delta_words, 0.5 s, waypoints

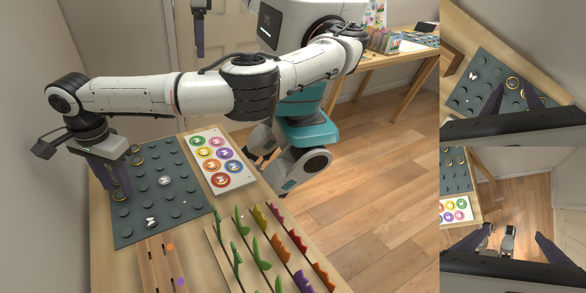R -70 255 836, 0 100 0, -14 0 99, 128. L -250 442 335, 0 100 0, -94 0 34, 50. Base. Camera 1285, 1 67 75, 100 -2 0

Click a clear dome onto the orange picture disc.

L down 21 away 1 tipaway 0 B500500500
